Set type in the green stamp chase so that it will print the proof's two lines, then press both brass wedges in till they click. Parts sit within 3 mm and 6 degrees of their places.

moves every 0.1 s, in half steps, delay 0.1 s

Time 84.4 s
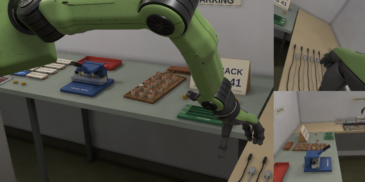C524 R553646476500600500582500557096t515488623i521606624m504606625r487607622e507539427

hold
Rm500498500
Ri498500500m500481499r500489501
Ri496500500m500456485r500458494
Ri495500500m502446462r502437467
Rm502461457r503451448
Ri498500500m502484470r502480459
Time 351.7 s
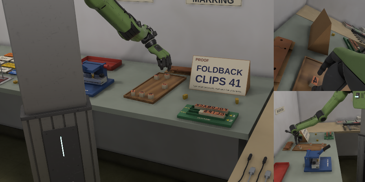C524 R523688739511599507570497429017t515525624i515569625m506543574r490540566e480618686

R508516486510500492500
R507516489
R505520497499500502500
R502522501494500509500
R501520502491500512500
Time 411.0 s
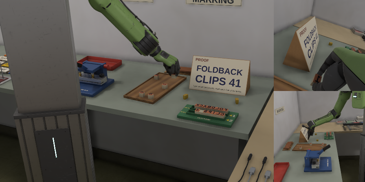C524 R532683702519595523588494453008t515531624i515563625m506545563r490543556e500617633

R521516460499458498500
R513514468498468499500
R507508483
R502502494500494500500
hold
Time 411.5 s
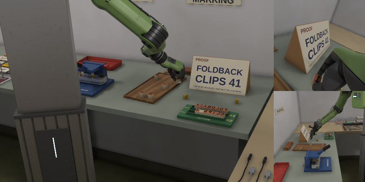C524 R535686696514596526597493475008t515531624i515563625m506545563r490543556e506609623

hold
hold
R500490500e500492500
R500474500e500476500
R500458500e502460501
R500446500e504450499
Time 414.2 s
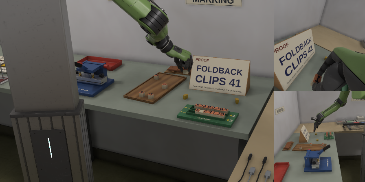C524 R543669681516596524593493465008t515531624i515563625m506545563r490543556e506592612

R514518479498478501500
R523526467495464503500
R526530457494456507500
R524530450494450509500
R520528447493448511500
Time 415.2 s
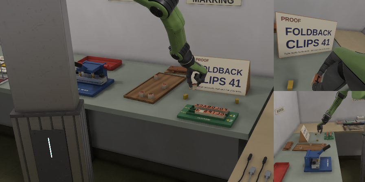C524 R550680658484598514590508542008t515531624i515563625m506545563r490543556e515572603

R502504430497446510500
R499504425500446506500
R495504418503448503500
R485510415506450500500
R476518419508456494500
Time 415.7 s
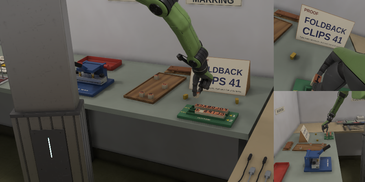C524 R550682637476597504561512579008t515531624i515563625m506545563r490543556e512573598

R472522436508468492500
R471522453508478494500
R479514478505488495500
R491506494
hold
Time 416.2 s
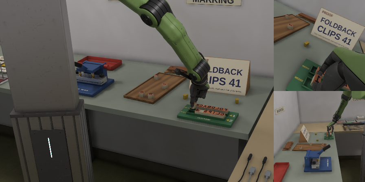C524 R545686627480598506546504589008t515531624i515563625m506545563r490543556e506579595

hold
hold
hold
R501498498
hold
hold
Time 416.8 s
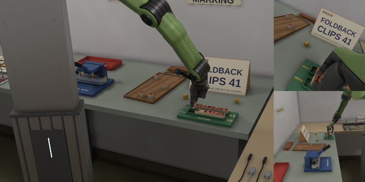C524 R545686627480598506546504589008t515531624i515563625m506545563r490543556e507579595

hold
R498508501501500498500
R495518503500502494500
R495522503500502494500
R498520501502502494500
R500518500502502494500
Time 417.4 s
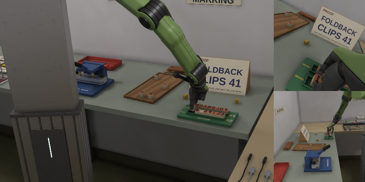C524 R545690627484598506547502588008t515531624i515563625m506545563r490543556e504583595

R498516499501502496500
R498514499501502496500
R501510498t502512496
R503508497501502498500
R505504497501502498500
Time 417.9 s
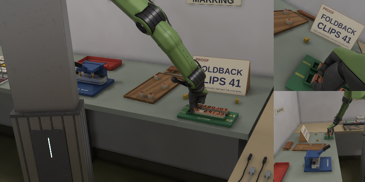C524 R545693627487599508549500587008t516531624i515563625m506545563r490543556e502586596

R502502499
hold
hold
Rt501506499i501494499
Rt500499500i500499500
Rt500498500i500501500
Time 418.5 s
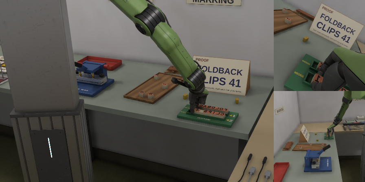C524 R545694627487599508549499587009t516531624i515564626m506545563r490543556e501587596

Rt500497500i500502500
Ri500502500
hold
Rt500499500m500499504r500499504
Rt500499500m500499506r500497506
R500490500501500502500t500497500i500503500m500500505r500498507
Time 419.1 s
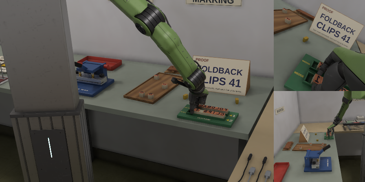C524 R545694627487599508549499587013t516528624i515567626m506544565r490542558e501587596

R502474501504498509500m500500502r500499506
R505460514503498513500m500500502
R506458539498502514500m500500502r500500502
R507466558495504509500m500500502r500500501
R504480563493508504500m500500502r500500501
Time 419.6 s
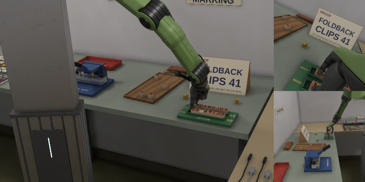C524 R546686632479597508549504587017t516525624i515570626m507544570r490540565e508578596

R502492548494508500500m500500502
R500498523m500500502
Rt499499500m500500502
hold
R500500500500500500500m500500502
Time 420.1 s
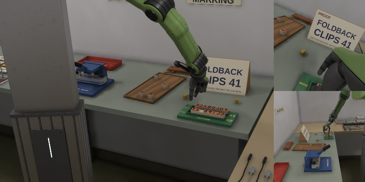C524 R546684639479598506553507585017t515525624i515570626m507544573r490540566e510576598

hold
hold
B500500504
B500500514
B500500524
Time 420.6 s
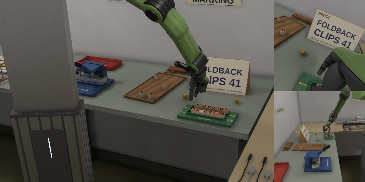C524 R546684640479598506553507585018t515524624i515570626m507544574r490540566e510576598

B500500524
hold
hold
hold
R497502518499504498500 B500500500
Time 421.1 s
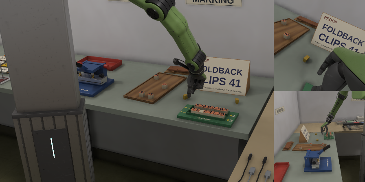C524 R545684648478598504548507588018t515524624i515570626m507544574r490540566e511576604

R495504542496510493500
R490510570493518488500
R484516581494526484500
R480520582494532482500
R478520573493534481500
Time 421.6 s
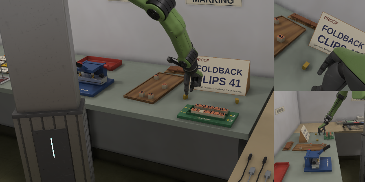C524 R543687662488599503561505579018t515524624i515570626m507544574r490540566e510580607

R481518557494530484500
R485514541494522490500
R492508521495512495500
R496504507
hold
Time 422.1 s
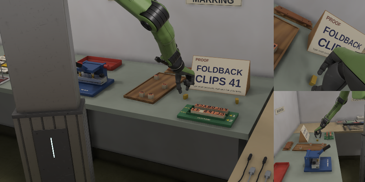C524 R539690673498600499576502565018t515524624i515570626m507544574r490540566e506588609

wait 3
R499500502
hold
R500500500500500500500
R500500500
hold
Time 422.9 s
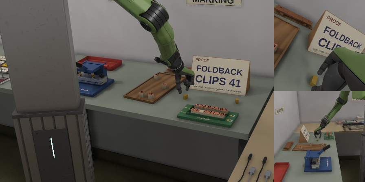C524 R539691673498600500575502566018t515524624i515570626m507544574r490540566e506588609

hold
R507508506501494498500
R511516511499488496500
R512522509499490496500
R507524506499494496500
R503524503
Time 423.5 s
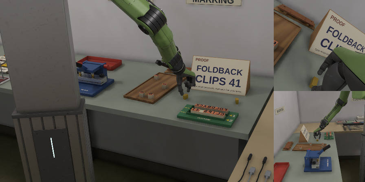C524 R542695674501600499571500570018t515524624i515570626m507544574r490540566e503593612

R499522502499498498500
R499514502
hold
hold
Rt500504500i499495500
Rt500505500i500494500
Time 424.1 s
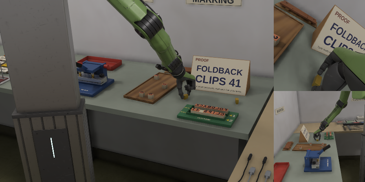C524 R542698675502600499570499571017t515524624i515570626m507544574r490540566e500596614

Ri500494500
Rt500504500i500494500
Rt500504500i500496500
Rt501502500i501496499
Rt501506498i502492497m500500498r500500498
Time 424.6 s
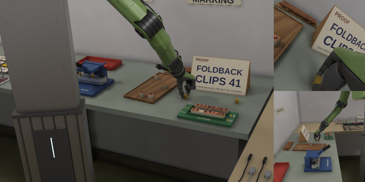C524 R542698675502600499570499571010t515529625i515563626m507544574r490540566e501596614

Rt501511497i502488496m500500497r500500497
Rm500500497r500500497
Rt501512497i501489497m500500497r500500497
Rm500500497r500500497
Rm500500497r500500497
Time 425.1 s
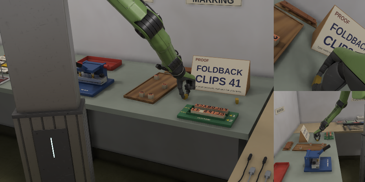C524 R542698675502600499570499571009t515529624i515561625m507544570r490540562e500596614

Rm500500497r500500497
R500496500
R500482500m500500497r500501498
R501466496
R501454488499492502500m500500497r500501498
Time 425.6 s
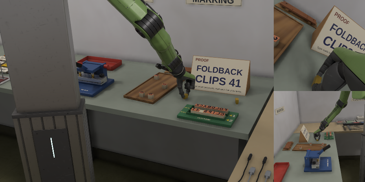C524 R542696675502600499570499571009t515529624i515561626m507544566r490541558e503593612

R502450476499480504500
R505456458497466505500m500501498r500501499
R510466447496456507500
R510474449496458507500
R506480462497468505500
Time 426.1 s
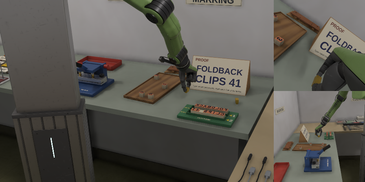C524 R543685666499600497550503586009t515529624i515561626m507545563r490542556e513576608

R501488480499482504500
R500494492
hold
hold
B500500499
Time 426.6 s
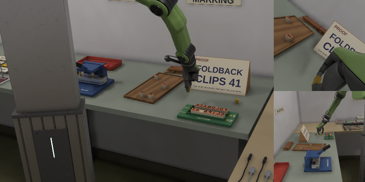C524 R544683662497600496540505592009t515529624i515561626m507545563r490542556e514573608

B500500489
B500500472
R501500498 B500500454
B500500448
R499500496 B500500454
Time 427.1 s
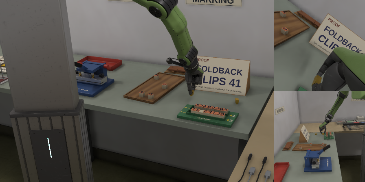C524 R548683646497600496550505587009t515529624i515561626m507545563r490542556e512573596

B500500471
hold
R498498506
hold
hold
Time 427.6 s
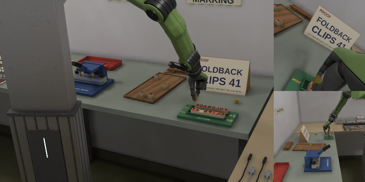C524 R549683639496600496554505584009t515529624i515561626m507545563r490542556e511573590

hold
hold
hold
hold
R493506502501496498500
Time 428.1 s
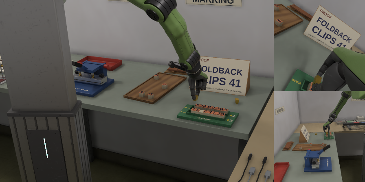C524 R548683639496600496554505584009t515529624i515561626m507545563r490542556e511573590

R489512503503490497500
R484514504503488497500
R487512503503488497500
R491508502
hold
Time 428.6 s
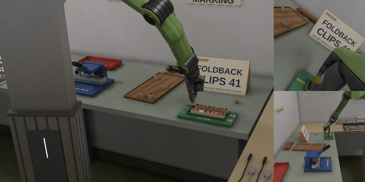C524 R546686639499600498547502588009t515529624i515561626m507545563r490542556e508577589

hold
hold
R500508500501500498500
R499518498501498496500
R499520498503500495500
R500518500
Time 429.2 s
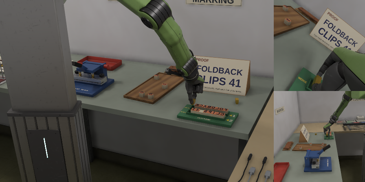C524 R546689639501600499546500589009t515529624i515561626m507545563r490542556e507580589

R500516500
R498512499501500498500
R501510498501500498500
R500508500
R498508499
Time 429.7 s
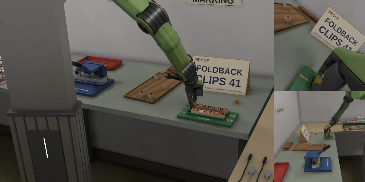C524 R546692639503600501547498588009t515529624i515562626m507545563r490542556e503585590

R500506500501500498500
R500504500
hold
hold
Rt500509498i501491498r500501500
Rt500503499i500497499r500501500
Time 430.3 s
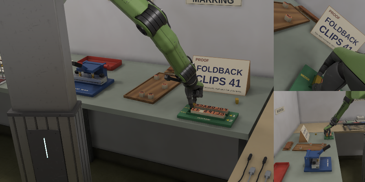C524 R546693639504600501547497588009t515530624i515562626m507545563r490542556e502586590

Rt500499500i500501500r500499500
Rt500498500i500502500r500499500
Rt501497500i500503500
Rt501497500i500503500
Rt500499500
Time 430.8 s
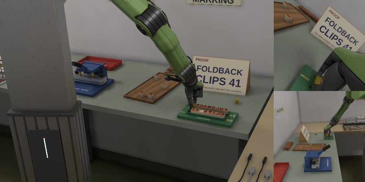C524 R546693639504600501547497588014t515527624i515565626m507545563r490542556e502586590

Ri500502500m500498503r500499504
Rm499499506r500499505
R500490500499500502500m499500506r500499505
R500482500499500504500i500500499m500500505r500499506
R502482499497502503500m500500502
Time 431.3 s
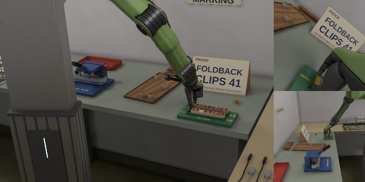C524 R546692639503600501547498588015t515526624i515568626m506544569r490541562e504584589

R501488498497506503500m500500502
R501494498m500500502r500500501
Rm500500502
Rm500500502
Rt500504500i500497500m500500502
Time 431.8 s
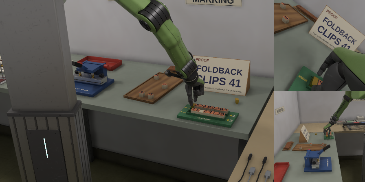C524 R546690639501600499549500587015t515526624i515568625m506544572r490540566e505582589

Rt500505500
Rt500505500i500496500
Rt500504500i500496500
Rt500504500i500496500
Rt500504500i500496500
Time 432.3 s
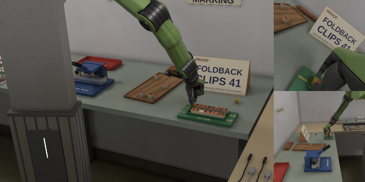C524 R546690639501600499549500587005t515533624i516562625m506544574r490540566e505582589

Rt500504500i500496500
Ri501496500
Rt500504499i501497499
Rt501513496i502488496m500500498r500500498
Rt500503499i500497499m499500500r500500501
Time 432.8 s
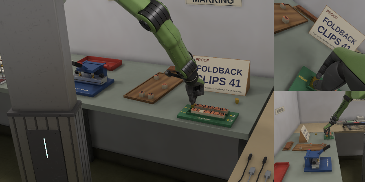C524 R546690639501600499549500587000t516541623i517554624m506544573r490540565e505582589

R500502500t501508497i501492497m500500498r500500499
R500506500t500501500i500499500m500500497r500500497
R500508500502500499500t500499500i500501500r500500497
R501508498m500500497r500500497
R501510496501502498500t499499501i499503501m500500504r500500503
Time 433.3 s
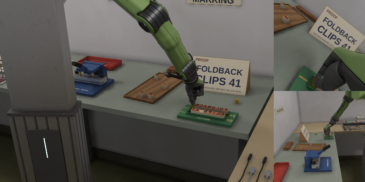C524 R546691639502600500549499587000t516541623i517554624m506544570r490540562e504584589

R501514496t500504499i500497499m500500503r500500503
R501516496t501512496i502490497m500500499r500501500
R503520495t502518493i503485494r500500497
R503522495501502498500t501516494i502487495m500500497r500500497
R503524495t501513495i501490496m500500497r500500497
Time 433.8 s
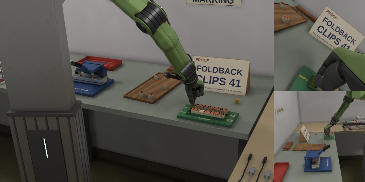C524 R546691639503600501550498587000t516542623i518552624m506544570r490540562e503585590

Rt500510496i500492496m500500497r500500497
Rt501508497i501494497m500500497
Rt500507498i500495498m500500497r500501497
Rt501508497i501493497m500500497
R505524495t501513495i502488495
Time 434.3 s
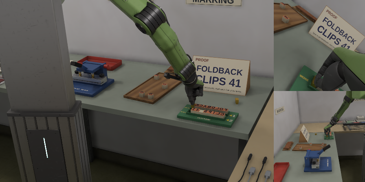C524 R546691639503600501550498587000t516543622i517553623m506544565r490541557e503585590

R507524496m500501498r500501499
R510524494t502515494i503486494
Rr499501499
R510526494501500498500
Rr500501499
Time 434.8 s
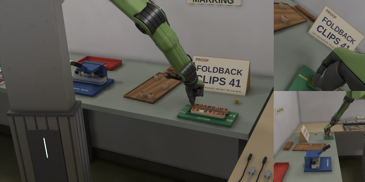C524 R546691638503600501550497587000t518543622i521552623m506545563r489543556e503585590

hold
hold
R506518500498502499500
R504510501498502501500
R501502504498500501500i498487494
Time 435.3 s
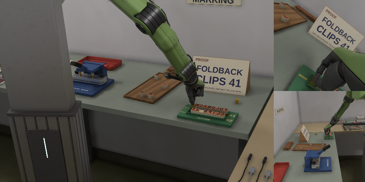C524 R546691638502600501550498587000t518542622i521552623m506545563r490543555e504585590

R497494505498498501500t499514495
R497486503498498501500t499508497i499493497m500499502r500499503
R498476501497500503500t500494501i499506501m500498504r500497506
R500470500497500505500t500485502i499514502m500499507r500499507
R500472500497498505500t500485502i498514502r500498507
